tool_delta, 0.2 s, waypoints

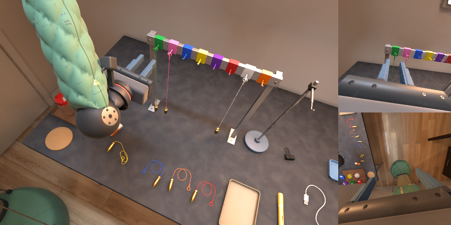R -298 145 -97, 0 100 0, -29 0 -96, 110. L -43 368 398, 41 9 91, 91 8 -41, 26. Camera 714, 4 84 54, 100 -5 0

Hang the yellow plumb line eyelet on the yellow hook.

R499500500 L496498456497484529500
